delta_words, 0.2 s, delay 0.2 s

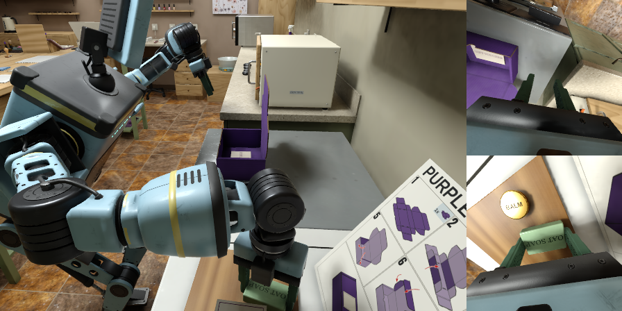R 60 462 337, 0 100 0, 91 0 -42, 74. L -88 305 1081, 38 93 0, -1 1 100, 40. Base. Camera 491, 0 48 88, 100 0 0

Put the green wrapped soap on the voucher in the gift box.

R left 10 up 31 away 83 ccw 4 tipright 2 close 10 L right 0 B500500500
